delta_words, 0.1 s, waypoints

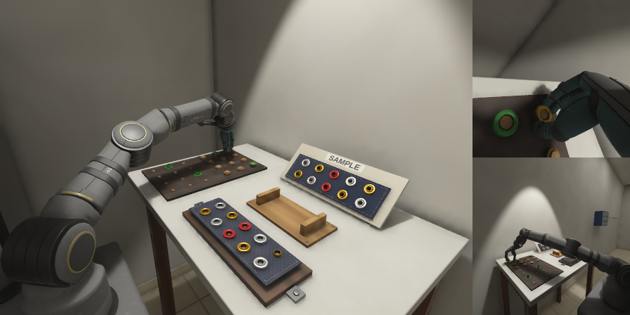R -34 342 924, 0 100 0, 24 0 97, 22, tips 13 21 104, 18 56 105, 3 55 105. Base. Camera 359, 0 38 93, 100 0 0

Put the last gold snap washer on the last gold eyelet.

R up 4 tipaway 0 close 17t500509499i500493499m500497500 B500500500
